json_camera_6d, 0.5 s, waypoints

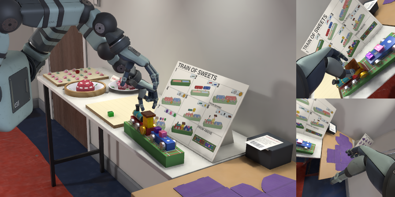R -27 -44 1215, -1 95 33, 99 5 -12, 81, tips 13 -10 103, 18 89 104, 3 90 105, -11 90 102. L 1 32 1523, 2 96 29, -88 15 -45, 20, tips 12 -17 104, 12 -62 105, 6 -36 62, -8 -34 55. Base. Camera 685, 1 -95 -33
{"right": {"position": [-0.027, -0.044, 1.215], "rotation": [0.133, -0.322, 0.937, 0.991, 0.051, -0.123], "gripper": 0.081, "thumb": [0.013, -0.010, 0.103], "index": [0.018, 0.089, 0.104], "middle": [0.003, 0.090, 0.105], "ring": [-0.011, 0.090, 0.102]}, "left": {"position": [0.001, 0.032, 1.523], "rotation": [0.476, 0.251, -0.843, -0.879, 0.155, -0.451], "gripper": 0.020, "thumb": [0.012, -0.017, 0.104], "index": [0.012, -0.062, 0.105], "middle": [0.006, -0.036, 0.062], "ring": [-0.008, -0.034, 0.055]}, "base": [0.000, 0.000, 0.000]}

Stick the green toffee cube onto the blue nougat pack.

{"right": {"position": [-0.027, -0.044, 1.217], "rotation": [0.133, -0.321, 0.938, 0.991, 0.052, -0.122], "gripper": 0.081, "thumb": [0.013, -0.010, 0.103], "index": [0.018, 0.089, 0.104], "middle": [0.003, 0.090, 0.105], "ring": [-0.011, 0.090, 0.102]}, "left": {"position": [-0.098, -0.011, 1.700], "rotation": [0.439, 0.083, -0.894, -0.894, 0.135, -0.427], "gripper": 0.020, "thumb": [0.012, -0.017, 0.104], "index": [0.012, -0.061, 0.105], "middle": [0.006, -0.037, 0.061], "ring": [-0.008, -0.034, 0.055]}, "base": [0.000, 0.000, -0.001]}
